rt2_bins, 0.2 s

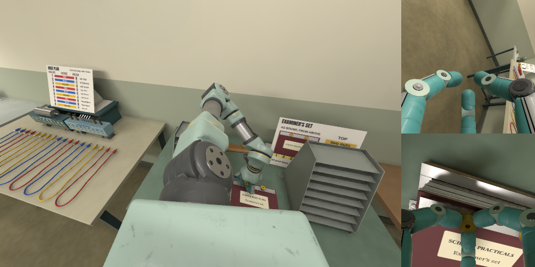R -175 -425 89, 0 0 -100, -92 38 0, 15, tips 0 -16 132, 14 7 132, -12 7 132. L 461 286 162, 94 0 -34, 34 0 94, 17, tips 0 17 147, 14 -9 147, -15 -8 147. Base. Head -86 42. Camera 27 -85 726, 5 -74 -67, -100 -7 0

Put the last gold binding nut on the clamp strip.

0 128 127 128 128 128 44 255 128 128 128 128 128 128 128 128 128 128 128 128 128 128 128 225 128 128 128 128 128 128 128 128 128 128 128 128 128 128
